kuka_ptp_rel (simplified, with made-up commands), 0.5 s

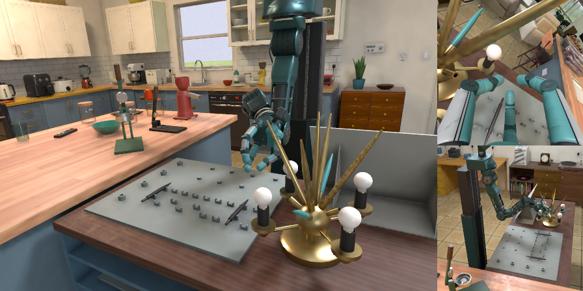R joints 1 11 124 41 -85 74, 581 65 204, 86 0 -51, 7 -99 11, 27, tips 0 -22 153, 19 11 152, -19 11 152. Torso joints 743. Base. Camera 1201 335 481, -82 -48 -31, -49 87 -6

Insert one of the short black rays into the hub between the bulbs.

PTP_REL {A1 3.51, A2 -0.40, A3 -2.20, A4 2.08, A5 4.35, A6 27.11}
GRIP(27.8)
